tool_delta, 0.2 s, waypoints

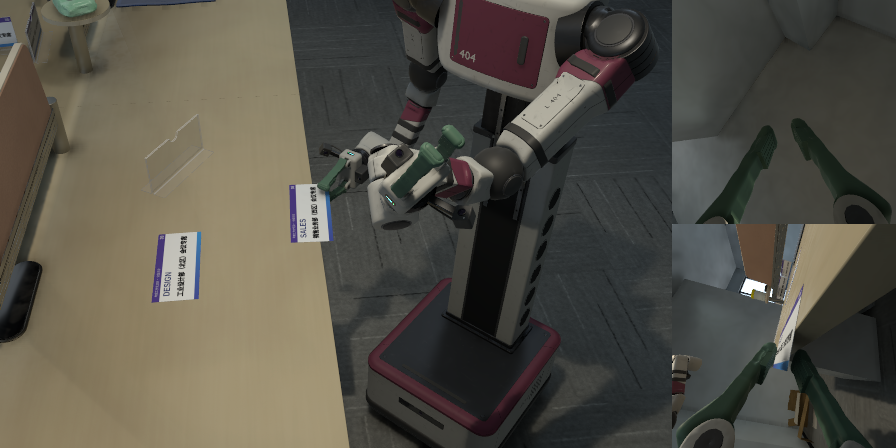R -22 1043 1319, -56 -1 -83, 0 100 -1, 20. L 121 490 700, 19 -83 -52, 73 -24 65, 20. Camera 1043, 0 65 76, 100 0 0

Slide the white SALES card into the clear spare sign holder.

R500500500500500500480 L500500500
